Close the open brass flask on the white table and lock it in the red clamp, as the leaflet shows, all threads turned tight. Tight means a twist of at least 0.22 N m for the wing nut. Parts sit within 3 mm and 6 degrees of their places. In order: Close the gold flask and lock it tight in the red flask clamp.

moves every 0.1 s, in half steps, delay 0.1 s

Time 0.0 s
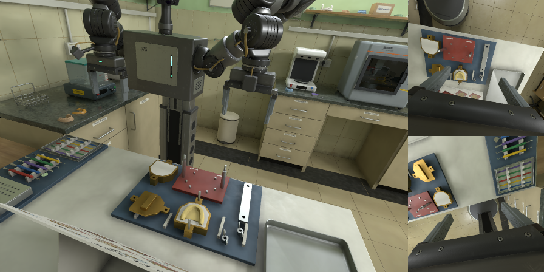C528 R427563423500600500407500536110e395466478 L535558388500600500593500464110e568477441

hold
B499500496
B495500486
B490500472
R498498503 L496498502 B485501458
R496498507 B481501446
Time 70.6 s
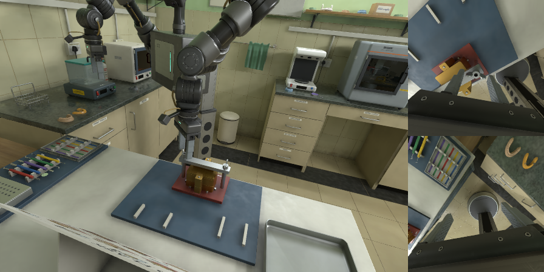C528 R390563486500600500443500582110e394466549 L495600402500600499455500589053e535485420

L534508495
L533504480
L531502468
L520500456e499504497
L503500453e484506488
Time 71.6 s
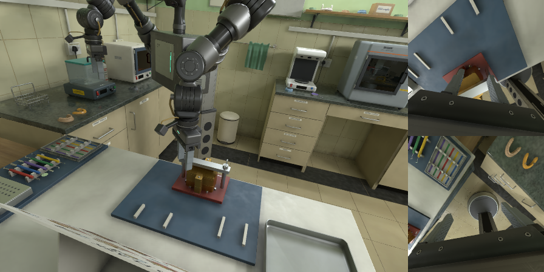C528 R390563486500600500443500582110e394466549 L491602390500600500455500589052e529488415

L496498549
L530498551
L556498543
L564500518
L556502489
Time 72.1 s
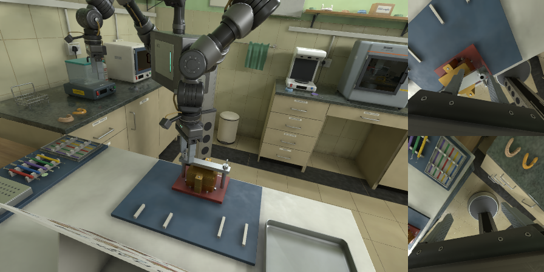C528 R390563486500600500443500582110e394466549 L497602399500600499455500589053e535487418

L531500465
L506500452
L470500449
L443500458
L437500485
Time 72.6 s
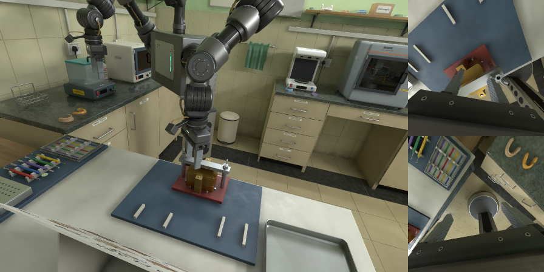C528 R390563486500600500443500582110e394466549 L499602390500600500455500589053e537489418

L446500512
L469500535
L493498547
L530498551
L555500545e549490527
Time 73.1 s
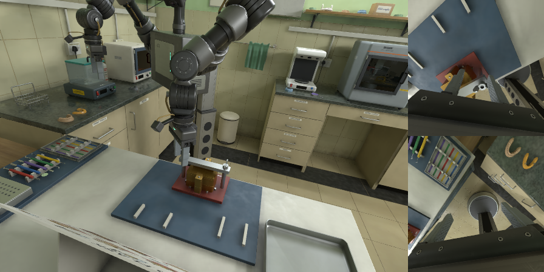C528 R390563486500600500443500582110e394466549 L492602396500600499455501589053e533489417

L548500529
hold
hold
hold
hold
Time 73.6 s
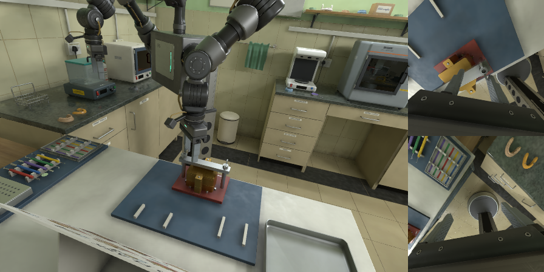C528 R390563486500600500443500582110e394466549 L498602400500600500455500589053e538488419

hold
hold
L504498500
hold
L500500500
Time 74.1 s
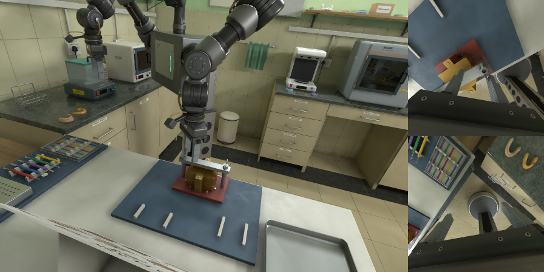C528 R390563486500600500443500582110e394466549 L499602400500600500455500589053e538487420

hold
hold
L518500490
L532500478
L527500463
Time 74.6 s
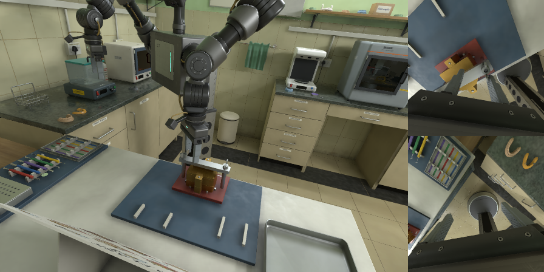C528 R390563486500600500443500582110e394466549 L501602398500600500455500589053e540488420

L507500453
L472502450
L443502456
L433502483
L446500512
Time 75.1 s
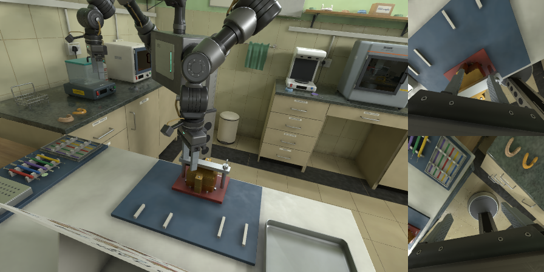C528 R390563486500600500443500582110e394466549 L494602389500600500455500589053e533491415

L470498538
L494498548
L530498551
L557498542e551490528
L564500518
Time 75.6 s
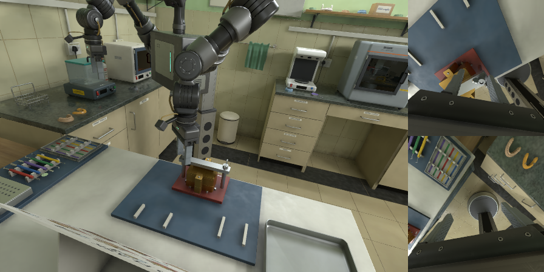C528 R390563486500600500443500582110e394466549 L494602397500600499455500589053e534490416

L555500491
L531500465
L505500454
L471502452
L442502457
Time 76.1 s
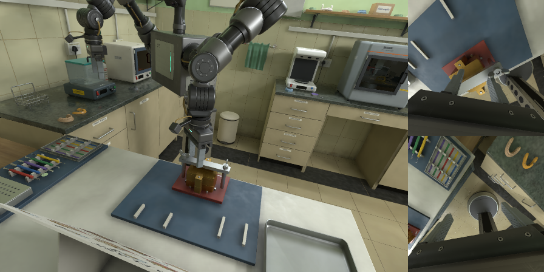C528 R390563486500600500443500582110e394466549 L501602391500600500455500589053e538490418

L438500483
L445500509
L469498535
L493498547
L519498546
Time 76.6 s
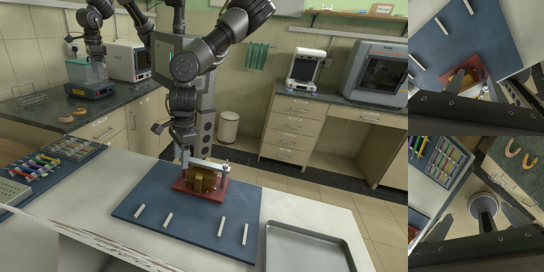C528 R390564486500600500443500582110e394466549 L491603393500600500455500589052e531491415

L535500535
L524500522
L504502516
L489502514
L487502513
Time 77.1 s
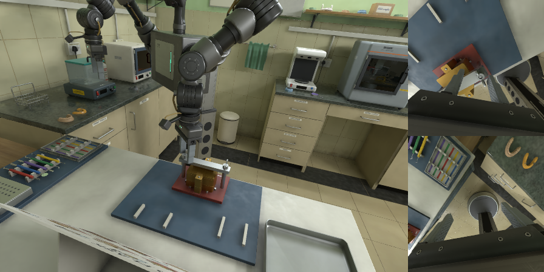C528 R390563486500600500443500582110e394466549 L494603400500600500455500589053e537490417

hold
hold
hold
L502500501500500500460
L499500502500500500460
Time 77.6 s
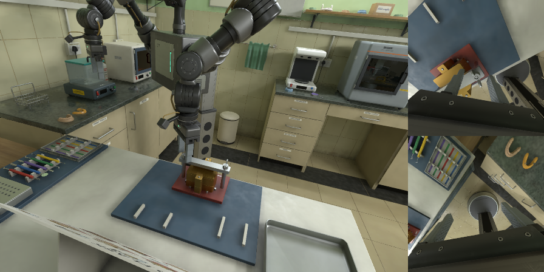C528 R390563486500600500443500582110e394466549 L493603401500600500455500589053e536490417

L499498502500500500460
L500498500500500500460
L500500500500500500473
L500500500
L500500500500516500500
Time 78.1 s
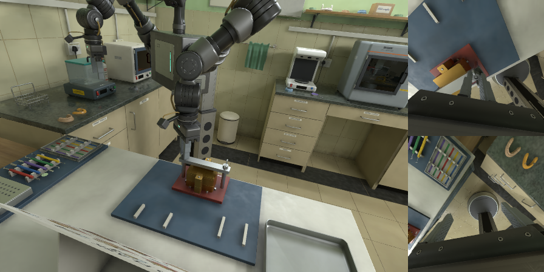C528 R390563486500600500443500582110e394466549 L493603401500600500455500589016e536490417

L500500500500544500500e492492502
L500500500500576500500
L500500500500600500500
L500500500500612500500
L500500500500614500500
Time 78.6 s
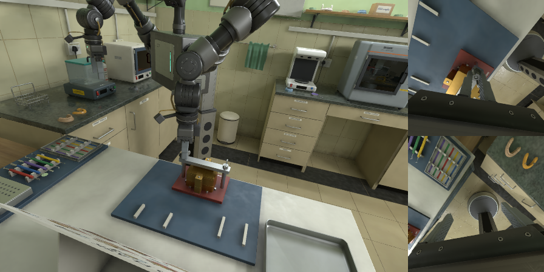C528 R390563486500600500443500582110e394466549 L493603401500600500519500598016e534489417

L500500500500602500500
L500500500500578500500
L500500500500554500500
L500500500500536500500e492494502
L500500500500526500500
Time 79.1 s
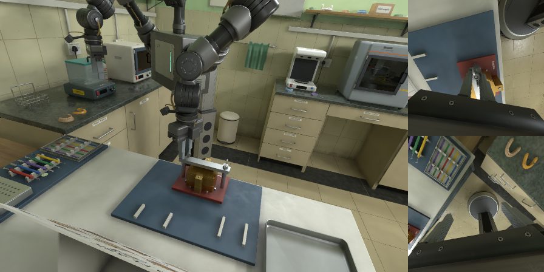C528 R390563486500600500443500582110e394466549 L493603401500600500570500571016e534488417

L500500500500522500500
L500500500500518500500
hold
hold
hold
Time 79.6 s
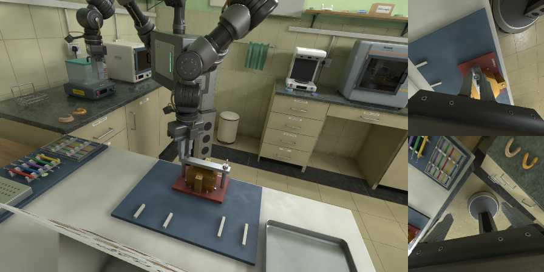C528 R390563486500600500443500582110e394466549 L493603401500600500579500562017e533488417

L500500500500502500524
hold
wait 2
L499500502500502500500
hold
L502482501
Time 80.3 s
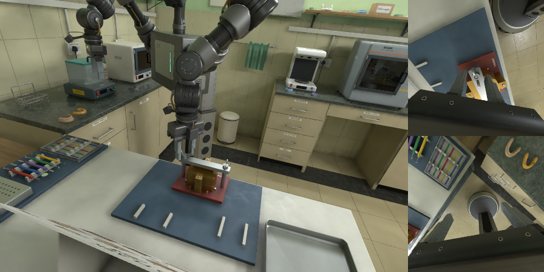C528 R390563486500600500443500582110e394466549 L493603401500600500579500561041e533488417

L502454501
L500416500
L499386502
L499380502500500500540e525444562
L499396502500500500540e532470548
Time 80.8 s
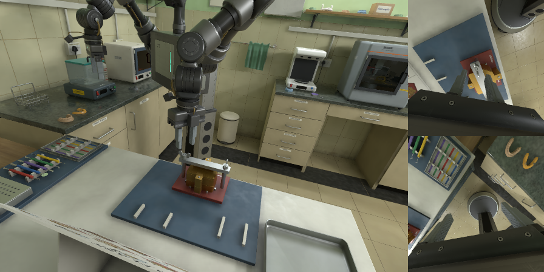C528 R390563486500600500443500582110e394466549 L493589401500600500580500561041e535478426

L500428500501500498540e526488527
L501460498501500498540e513496513
L499480497501500498540e507500504
L500494500500500500529
L499498502
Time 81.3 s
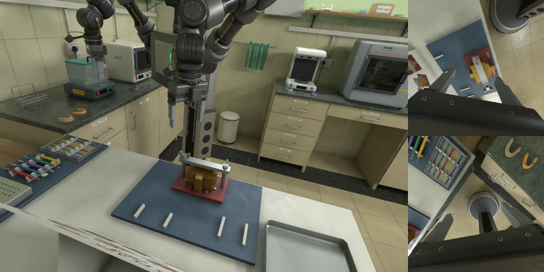C528 R390563486500600500443500582110e394466549 L493572401500600500580500561103e541474433

L499500502500500500500
hold
L500500500
hold
hold
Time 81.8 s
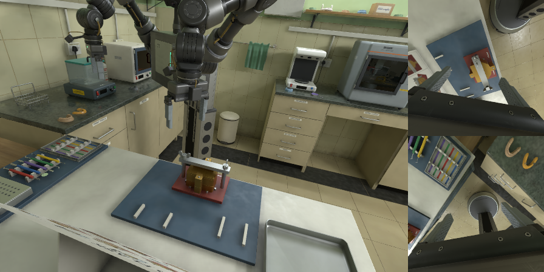C528 R390563486500600500443500582110e394466549 L493572401500600500580500561110e541474433

hold
hold
hold
hold
hold
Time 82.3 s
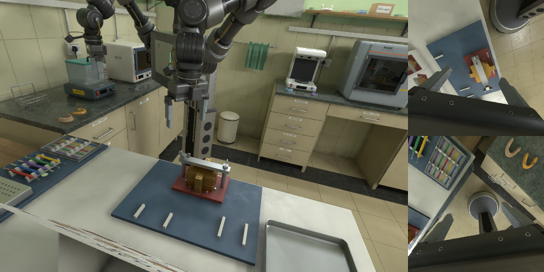C528 R390563486500600500443500582110e394466549 L493572401500600500580500561110e541474433

hold
hold
hold
hold
hold
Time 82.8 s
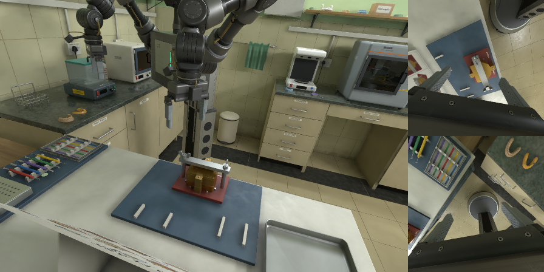C528 R390563486500600500443500582110e394466549 L493572401500600500580500561110e541474433

done
